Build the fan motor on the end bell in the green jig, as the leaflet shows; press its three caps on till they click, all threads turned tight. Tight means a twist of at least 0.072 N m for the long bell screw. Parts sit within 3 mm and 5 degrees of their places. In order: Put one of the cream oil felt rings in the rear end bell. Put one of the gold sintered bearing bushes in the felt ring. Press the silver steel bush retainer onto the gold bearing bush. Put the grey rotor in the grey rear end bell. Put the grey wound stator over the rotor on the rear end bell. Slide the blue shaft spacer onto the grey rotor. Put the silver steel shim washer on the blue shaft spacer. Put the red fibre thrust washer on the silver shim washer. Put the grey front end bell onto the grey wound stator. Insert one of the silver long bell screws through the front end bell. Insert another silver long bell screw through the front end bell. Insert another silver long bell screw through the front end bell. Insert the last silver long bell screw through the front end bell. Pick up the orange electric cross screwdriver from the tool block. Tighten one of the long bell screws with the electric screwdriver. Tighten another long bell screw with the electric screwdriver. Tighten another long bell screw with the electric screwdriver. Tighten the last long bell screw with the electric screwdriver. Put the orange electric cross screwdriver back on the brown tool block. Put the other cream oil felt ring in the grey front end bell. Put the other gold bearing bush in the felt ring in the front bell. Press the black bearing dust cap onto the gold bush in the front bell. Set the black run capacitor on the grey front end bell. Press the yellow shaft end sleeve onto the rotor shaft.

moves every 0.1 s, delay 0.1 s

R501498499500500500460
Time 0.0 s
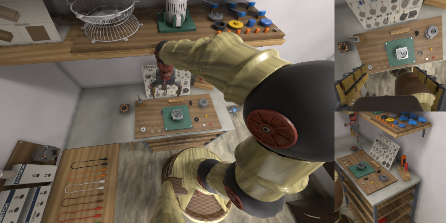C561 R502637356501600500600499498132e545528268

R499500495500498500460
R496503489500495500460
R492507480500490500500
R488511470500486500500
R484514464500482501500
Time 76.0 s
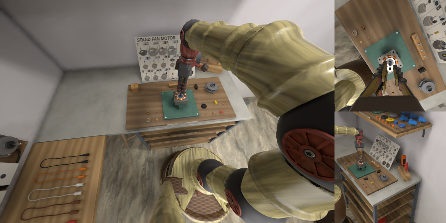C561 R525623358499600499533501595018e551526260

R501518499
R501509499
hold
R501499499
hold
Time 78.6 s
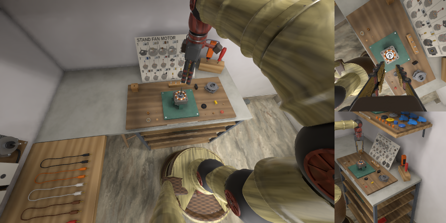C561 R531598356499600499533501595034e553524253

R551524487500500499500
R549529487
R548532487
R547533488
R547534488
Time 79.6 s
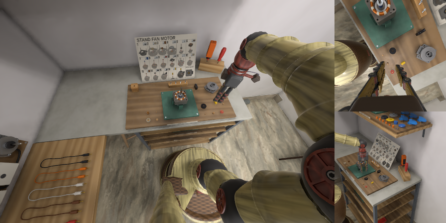C561 R579626346498600499532501595034e553526249

R534544491
R527546492500500498500
R516539494
R507527497
R501514498
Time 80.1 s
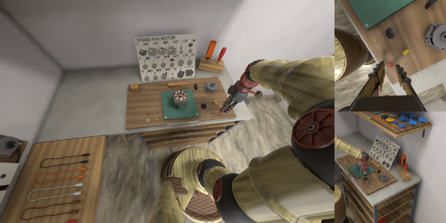C561 R594648342499600499533501594034e557528258

hold
R500499499
hold
hold
hold
hold
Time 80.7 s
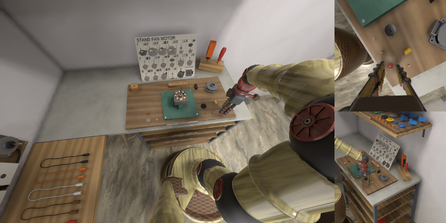C561 R595651342500600499533501594034e558528260

R499499499
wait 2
R500499500
hold
R500500499
R501505498
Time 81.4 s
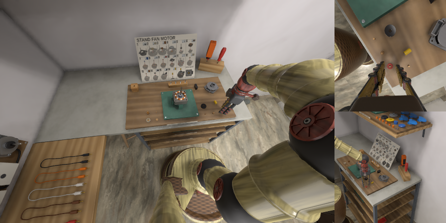C561 R594652342500600499533501594034e558528260

R502510498
R501512499
R501509499
R500504499
hold
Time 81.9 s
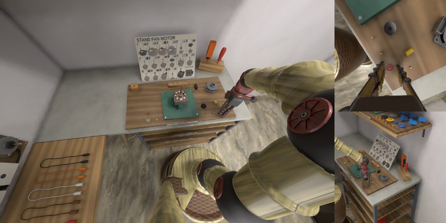C561 R595657342500600499533501595034e559529262

hold
R500499499500500500483
Re501496503
hold
hold
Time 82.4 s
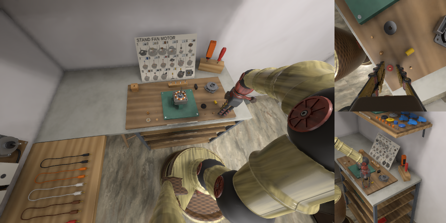C561 R595657342500600499533501594034e559529263

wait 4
R500498499500500500496
hold
hold
R500499499
hold
hold
hold
R500490499
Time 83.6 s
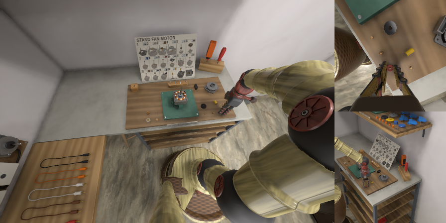C561 R595657342500600499533501594020e559529263

R498480500
R489466502
R479459504
R468458507
R460464509
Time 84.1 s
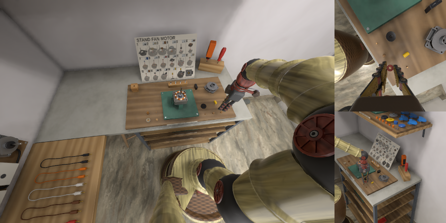C561 R589643343501600499533500594020e556527256

R455469511
R453472511
R453473511
R453473511
R452474511
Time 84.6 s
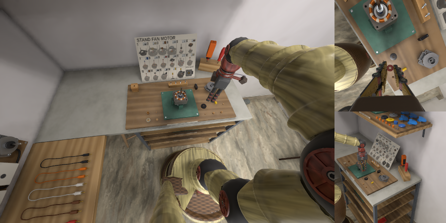C561 R566628349501600499533500594020e554526250

R452475511
R455476510
R459477510
R466481508
R471484506
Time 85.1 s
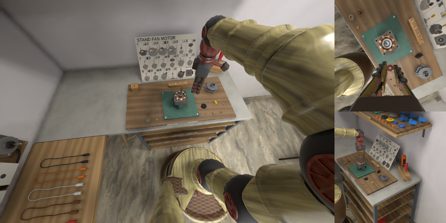C561 R542616354501600499533500594020e554525251

R474486506
R474486506
R474488506
R475490506
R481497504
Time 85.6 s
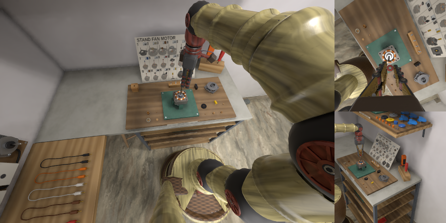C561 R528609357501600499533500594020e553524256

R488503502
R495504500
R499501499
hold
hold
hold
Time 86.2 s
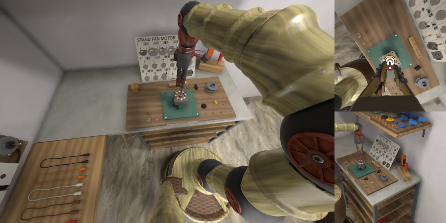C561 R523611359500600499533500594020e552525258

hold
hold
R502498499
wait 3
R504504497
R506509496
R506510496
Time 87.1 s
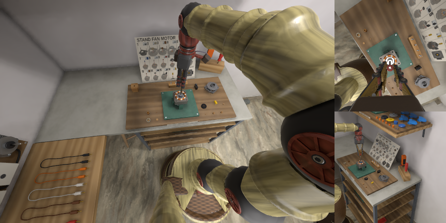C561 R524611358500600499533500594020e552525258

R503507498
R502506499
R501507499
R501514499
R501522499
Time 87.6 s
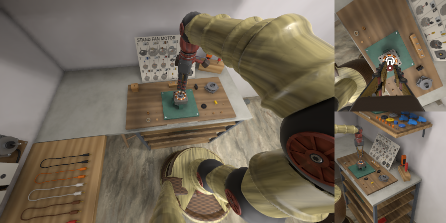C561 R525617358500600499533501594020e552525258

R501528499
R501528499
R501523499
R501514499
R501506498
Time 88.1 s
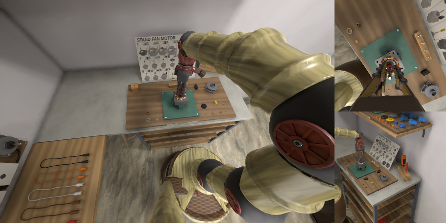C561 R525631358500600499533501594020e551526262

hold
hold
hold
R501498500500500500510
R501498499500500500508
hold
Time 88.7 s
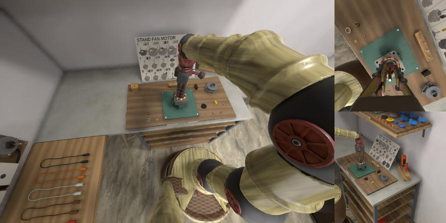C561 R525632358500600499533500594020e551526262

hold
R501499499
hold
hold
hold
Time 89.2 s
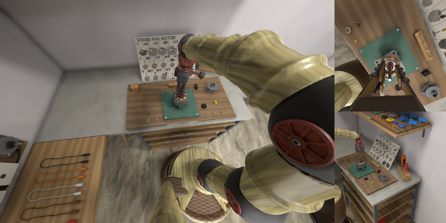C561 R525632358500600499533501594028e551526262

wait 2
R501490499500501500500
R501479499500502500500
R501463499500504500500
R502452499500507500517
R503445498500509500500
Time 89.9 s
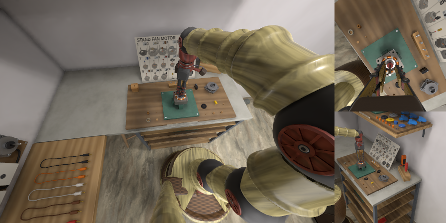C561 R525624358500600499536501593029e551526260

R505444497500510500500
R507445496500511500500
R511446495499512500500
R520453491499510500500
R529465487500508500500
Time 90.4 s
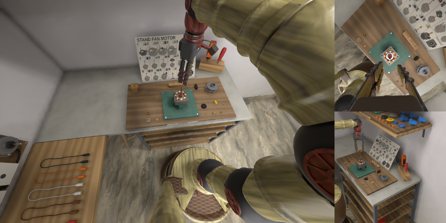C561 R528596356500600500552500585046e553524254

R539489486500508500500
R545511490500508500500
R546526502499508500500
R544530513499509499500
R540531523499510499500
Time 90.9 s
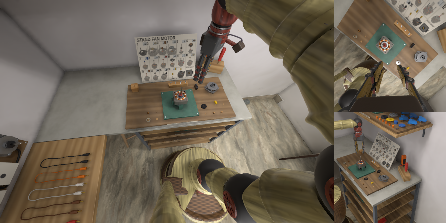C561 R544592352499600500563501578046e554524248

R537530528500509499500
R534530531501509499500
R533529533501508498500
R532529534501508498500
R531530535501508499500
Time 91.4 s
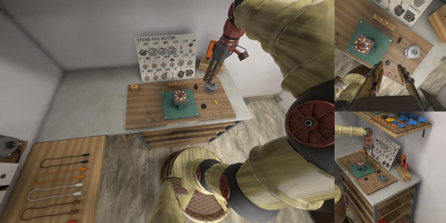C561 R563608366499600499575502566046e555525264

R531530535501508499500
R531530534501508499500
R529532532501509499500
R527536531501509500500
R522541526501509500500
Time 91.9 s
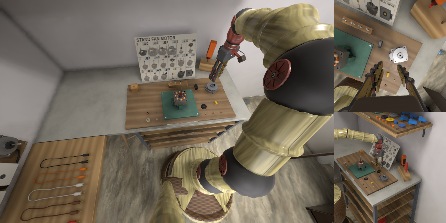C561 R579623384500600499584501555046e561531285

R518543520501507499500
R510535511501505499500
R504524503
R501512499501501499500
R500503499
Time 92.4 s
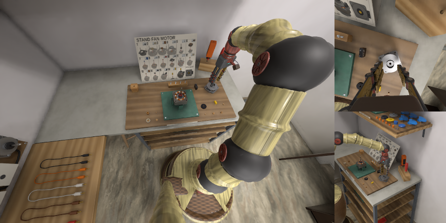C562 R587644394499600498590501544046e565538298

hold
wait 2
R500499499
hold
R499499499
hold
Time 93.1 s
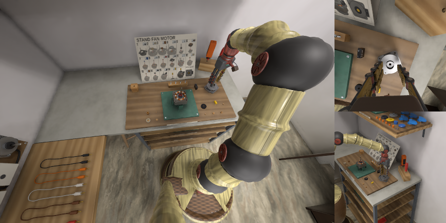C561 R587645394500600499590500544046e565538298

hold
hold
R501507498
R501515498
R501518498
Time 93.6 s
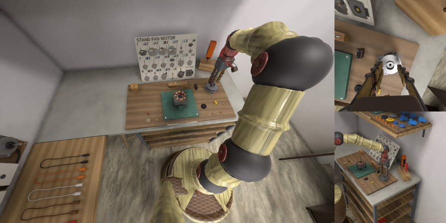C561 R587648394500600499590500544045e565538298

R500513499
R500506498
hold
hold
R500498500501500500478
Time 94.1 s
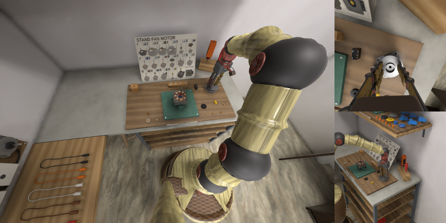C561 R587653394500600499590500544046e566540300

hold
hold
hold
hold
hold
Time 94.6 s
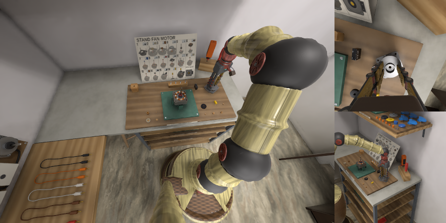C561 R587653394500600500590500544038e566539300

hold
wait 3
R500499499500500500490
hold
hold
hold
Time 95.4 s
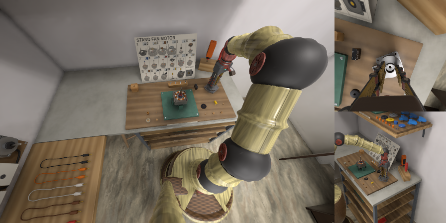C561 R587653394500600500590500544031e566539300

hold
hold
hold
R500490499500497500500
R499480497500493500500
R492466493500484500500
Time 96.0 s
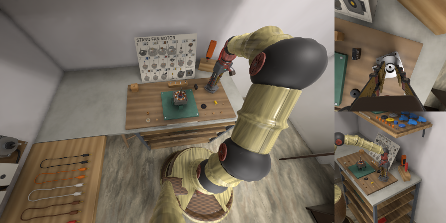C561 R587652394500600499589500545030e566539300

R485458486500475500500
R480460483500469500500
R477468480500466501500
R473473478499465501500
R470473475499465500500
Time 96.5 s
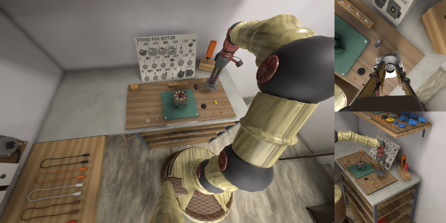C561 R580635388500600500561500579030e561533288

R467473471500465500500
R465473469500465501500
R465473469499466501500
R465473471499466501500
R466475473499465501500
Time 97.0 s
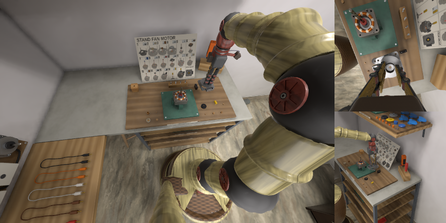C561 R563621373501600500502500600030e555527271

R467476475500465501500
R469478478499465501500
R470478480499465501500
R466477483499469501500
R460475486500472501500
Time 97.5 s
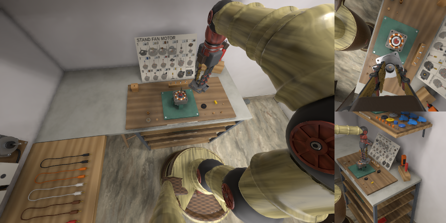C561 R548610362501600500448501586030e553525258

R459479493500472501500
R463488500500470501500
R472504503499468501500
R481517503499468501500
R491522501500477501500
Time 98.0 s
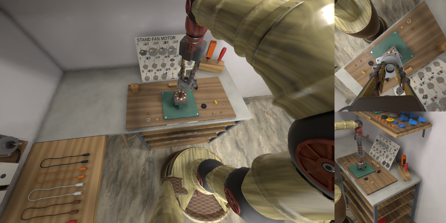C561 R527603359501600499409501541030e552524257

R497518499501487501500
R500510498501494501500
hold
hold
hold
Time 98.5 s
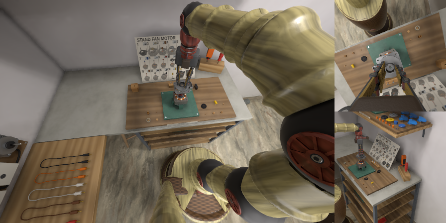C561 R524611359500600499402500518030e552525258

hold
hold
R502498499
hold
R502497499
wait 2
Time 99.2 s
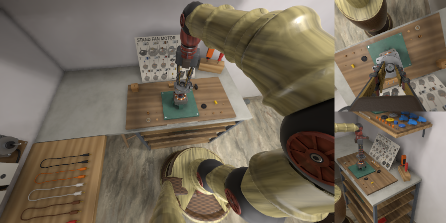C561 R525611359500600499402500518030e552525258

hold
R501503496
R501506493
R501507494500501500500
R501507497
R501513499
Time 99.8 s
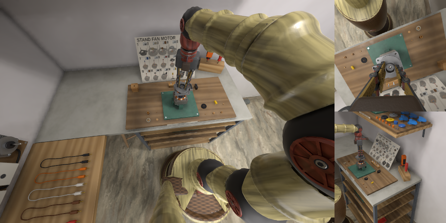C561 R525613357500600499402500519030e552525257

R501519500
R501523499
R502524499
R501518499
R501510499
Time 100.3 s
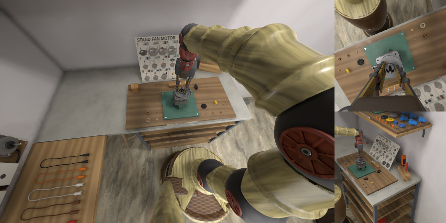C561 R525625357500600499402500519030e551526260

R501506498
R501506498
hold
R502500499
hold
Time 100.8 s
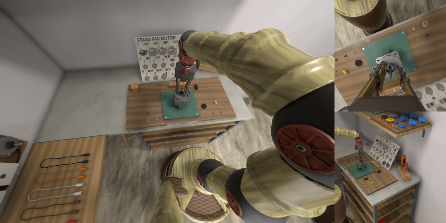C561 R525629357500600499402500519030e551526261

hold
R501499499500500500510
R501499499500500500508
hold
hold
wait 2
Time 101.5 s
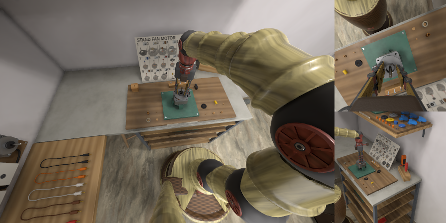C561 R525629357500600499402500519039e551526261

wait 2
R501489499
R501478499500502500500
R502466499500506500500
R502460500500510500482
R502458503500514500500
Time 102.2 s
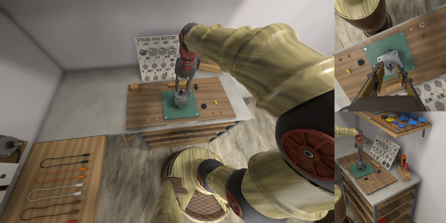C561 R525623357500600499402500521039e552526259

R503464507500516500500
R505489515500515500500
R508514525500514500500
R511527536499514500500
R514525544500515500500
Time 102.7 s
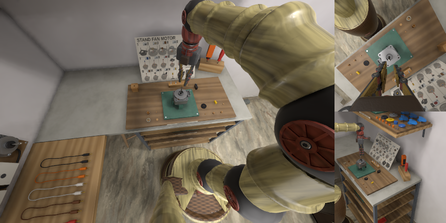C561 R527612364500600500411500546020e551525263

R515520549501515500500
R516516550501514500500
R515518549501515499500
R514526545501516499500
R511537534501516500500
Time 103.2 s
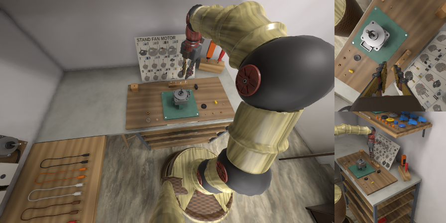C561 R533623389500600498427501568021e549532287

R508544521501515500500
R504538509501510500500
R502526502502506500500
R501513499
hold
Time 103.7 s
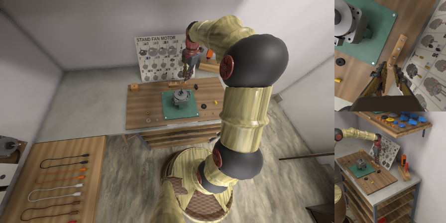C562 R536641399500600498442501582021e548538300

hold
hold
hold
R501505499
R501511498
R501514498
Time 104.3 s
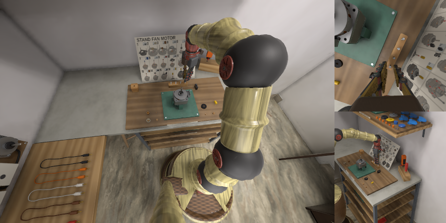C561 R536644399500600500443500582021e548539300

R501510499
R501505499
hold
hold
R501498499500500500480
